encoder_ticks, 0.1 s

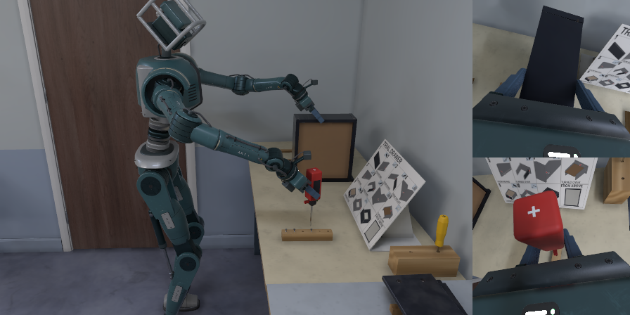R joints 72 74 -96 84 108 -21 -25, 560 -438 190, 68 26 -69, 34 -94 -2, 42. L joints 72 19 -66 73 -142 74 49, 684 99 304, 66 -1 -75, -2 -100 0, 95. Torso joints 475. Base. Camera 283 -1734 829, 1 93 -36, 100 -2 -1
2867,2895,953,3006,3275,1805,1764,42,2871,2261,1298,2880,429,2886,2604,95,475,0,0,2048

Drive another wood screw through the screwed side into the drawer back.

2855,2885,956,2996,3284,1814,1753,32,2871,2263,1300,2881,434,2887,2604,85,475,0,0,2048
